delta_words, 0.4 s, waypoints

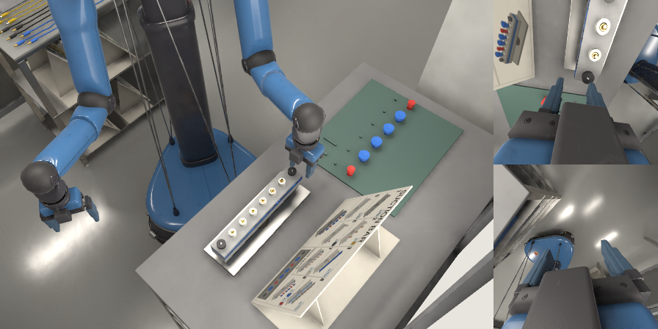R -500 1063 516, 0 100 0, -96 0 -27, 94. L 115 1075 677, -1 100 0, -74 0 67, 46. Base. Camera 1207, -3 84 54, 100 4 0

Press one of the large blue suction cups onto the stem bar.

R right 0 L right 145 down 5 away 70 tipaway 0 B500500500
